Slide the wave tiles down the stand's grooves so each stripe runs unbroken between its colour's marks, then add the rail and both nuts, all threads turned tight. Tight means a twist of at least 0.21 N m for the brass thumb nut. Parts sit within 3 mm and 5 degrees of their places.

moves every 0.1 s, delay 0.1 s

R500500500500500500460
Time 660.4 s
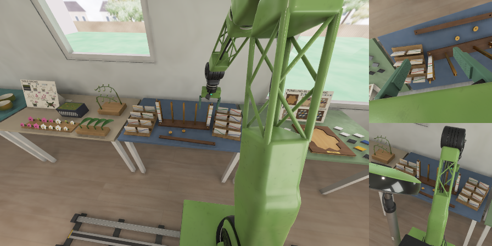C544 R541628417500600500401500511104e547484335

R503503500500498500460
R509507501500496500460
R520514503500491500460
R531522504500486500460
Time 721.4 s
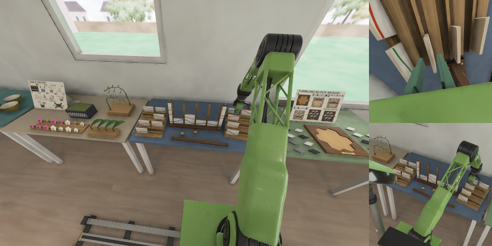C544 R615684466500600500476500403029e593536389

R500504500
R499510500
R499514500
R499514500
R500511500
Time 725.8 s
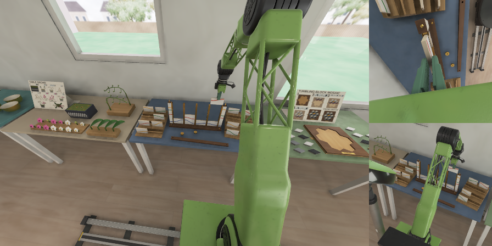C544 R566637454500600500489500401010e560503363

hold
R500503501
R500506502500500499500
R500508501
R500509500
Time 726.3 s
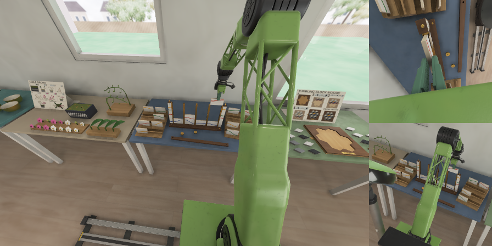C544 R566639454501600499489499401010e560504364

R500514500
R500521500
R500533500
R500542500502500500500
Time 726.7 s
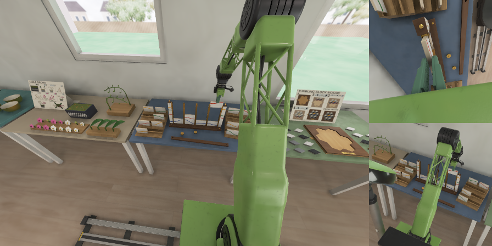C544 R566647454501600500489500401010e560506367

R500549501505500500500
R500549501508500500500
R500549502506500499500
R500546501503500499504
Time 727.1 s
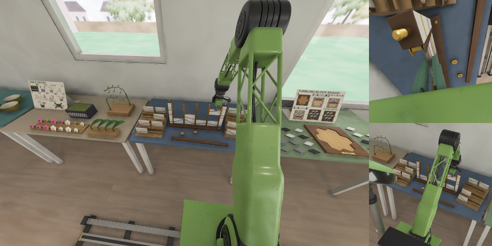C544 R566668455501600507489507401010e561514376

R500537501
R500525500501500500500
R500515500
R500510500501500500517
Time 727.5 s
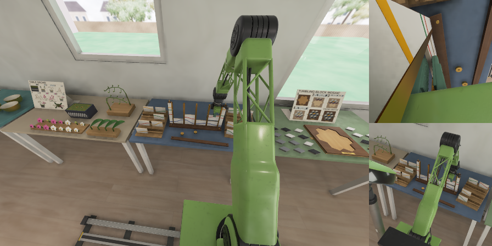C544 R566682455501600508489508401011e561523384

hold
R500501500
hold
hold
hold
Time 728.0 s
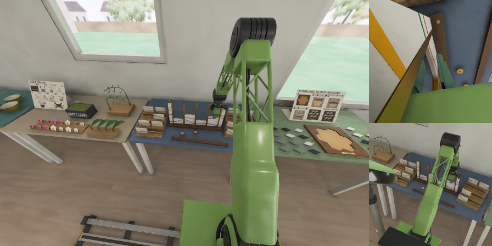C544 R566684455501600509489509401028e561524385

R500494500
R500486500
R500476499
R500468500
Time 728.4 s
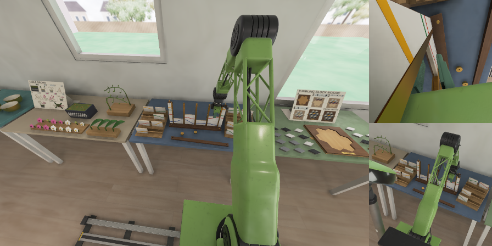C544 R566680455501600509489509401028e561523384

R501458503
R502450506
R506448511
R511452517
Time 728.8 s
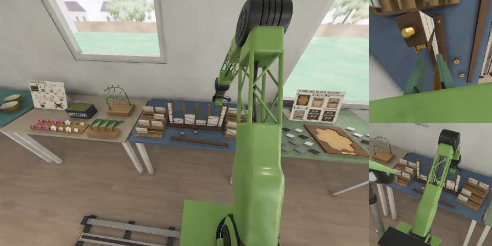C544 R566661457501600509489509401028e561513375

R523461521499502500500
R534471521498503501500
R544485519498503501500
R550497516498503500500
